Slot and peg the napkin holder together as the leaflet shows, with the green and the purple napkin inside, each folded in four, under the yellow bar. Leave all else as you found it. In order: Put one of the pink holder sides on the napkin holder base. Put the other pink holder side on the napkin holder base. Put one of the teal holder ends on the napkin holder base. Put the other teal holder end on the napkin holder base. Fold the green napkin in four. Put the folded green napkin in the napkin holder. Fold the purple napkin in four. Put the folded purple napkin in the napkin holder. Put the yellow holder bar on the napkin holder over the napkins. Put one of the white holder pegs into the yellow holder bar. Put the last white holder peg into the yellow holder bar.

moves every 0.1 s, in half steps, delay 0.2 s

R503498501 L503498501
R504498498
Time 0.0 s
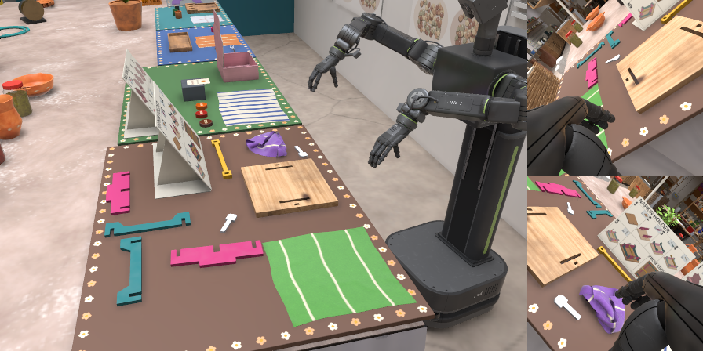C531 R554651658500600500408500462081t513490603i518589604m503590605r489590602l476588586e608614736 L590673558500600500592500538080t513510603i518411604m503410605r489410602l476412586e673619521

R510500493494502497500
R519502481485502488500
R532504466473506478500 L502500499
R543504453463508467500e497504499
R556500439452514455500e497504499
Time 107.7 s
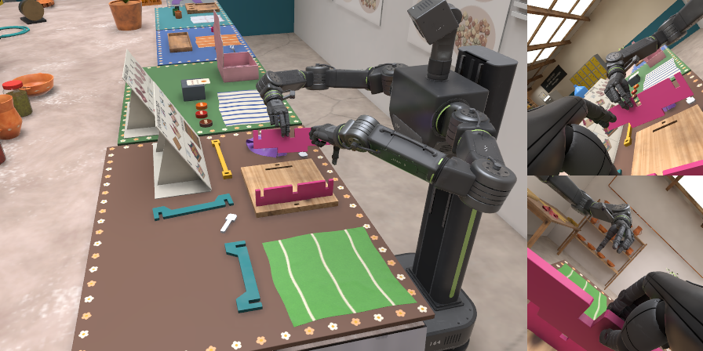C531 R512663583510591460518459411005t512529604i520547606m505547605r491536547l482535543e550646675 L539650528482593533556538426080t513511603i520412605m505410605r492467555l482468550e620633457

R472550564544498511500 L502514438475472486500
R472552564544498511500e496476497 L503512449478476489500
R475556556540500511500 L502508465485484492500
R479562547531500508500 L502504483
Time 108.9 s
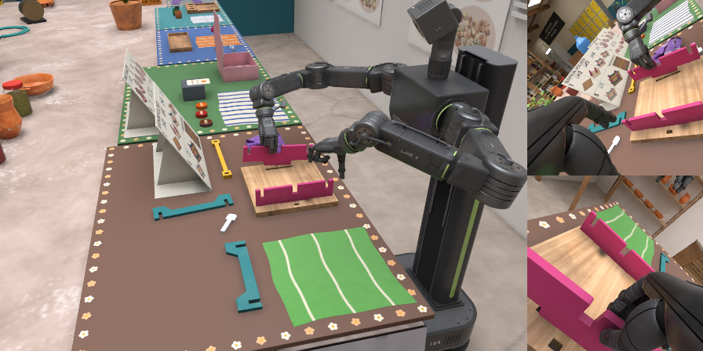C531 R503687603500600500521500402005t512529604i520547606m505547605r491536547l482535543e550645676 L540654514487598512573518434080t513511603i520412605m505410605r492467555l482468550e624631457

R502500499500500496500
R501502497498498492500
R501506497498498488500
R501506497496498488500e490496485
R501506497497500490500
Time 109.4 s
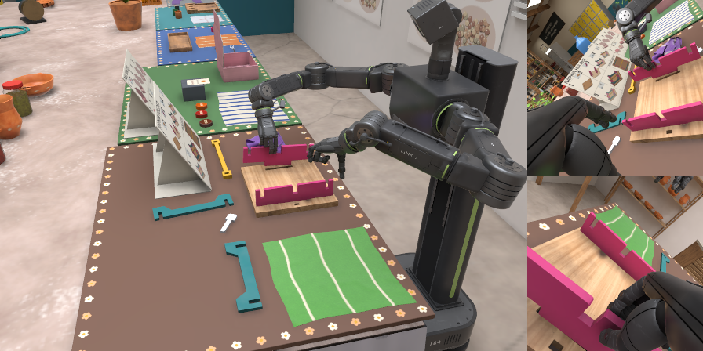C531 R503688602504600499522498402005t512529604i520547606m505547605r491536547l482535543e549646674 L539654514487598512573518434080t513511603i520412605m505410605r492467555l482468550e624631457

R502502499498500492500
R502502499499500494500
hold
hold
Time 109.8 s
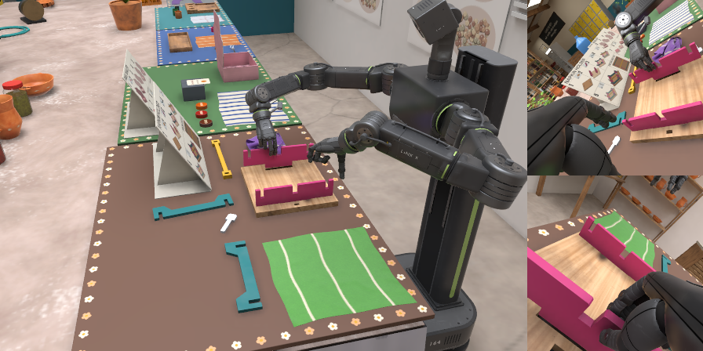C531 R503689602509600498522496403005t512529604i520547606m505547605r491536547l482535543e548645673 L539654514487598512573518434080t513511603i520412605m505410605r492467555l482468550e624631457

R501498502
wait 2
R503502501e499496498
R503508501e499496498
R503512501
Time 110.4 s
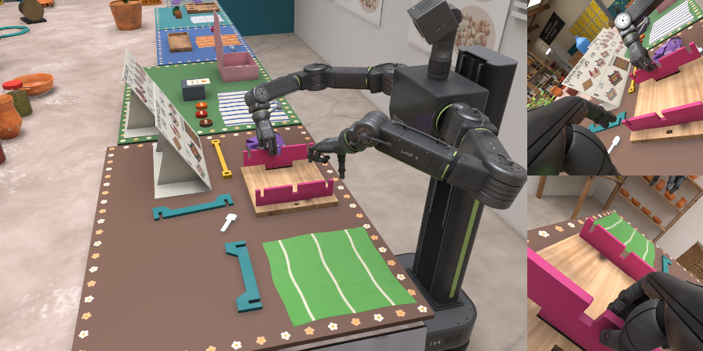C531 R503689602510599498522495403005t512529604i520547606m505547605r491536547l482535543e548646672 L539654514487598512573518434080t513511603i520412605m505410605r492467555l482468550e624631457

R501512502
R501512502
R501512502
R503512501
